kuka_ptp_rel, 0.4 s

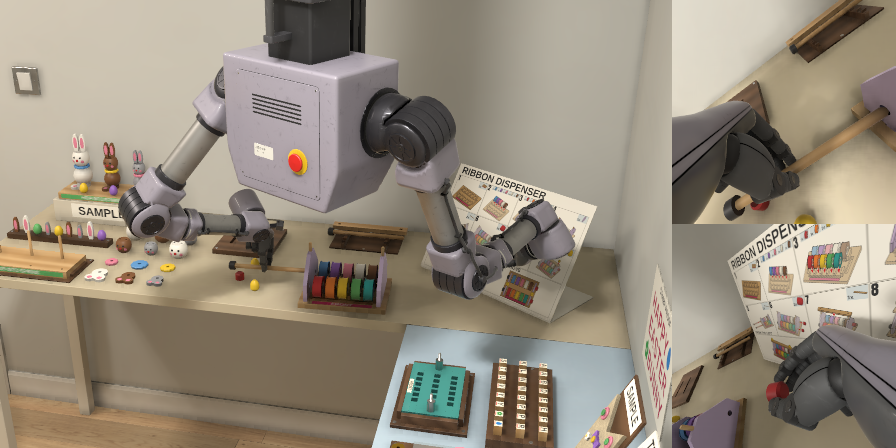R joints 18 3 82 60 -82 16, 514 -79 955, -39 83 -40, 91 28 -31, 16, tips 15 32 124, 22 63 125, 5 62 124, -12 43 56, -28 40 51. L joints -38 26 113 -8 -50 58, 266 419 849, -3 -5 -100, -84 -54 5, 7, tips 15 -33 125, 21 -55 126, 5 -55 125, -12 -43 56, -28 -40 50. Torso joints 577. Base. Camera -1122 -1062 1849, 68 61 -40, 66 -75 0

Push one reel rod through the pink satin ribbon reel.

R: GRIP(0.9)
L: PTP_REL {A1 0.85, A2 -1.51, A3 0.33, A4 -0.37, A5 -0.97, A6 -1.38}
L: GRIP(0.0)
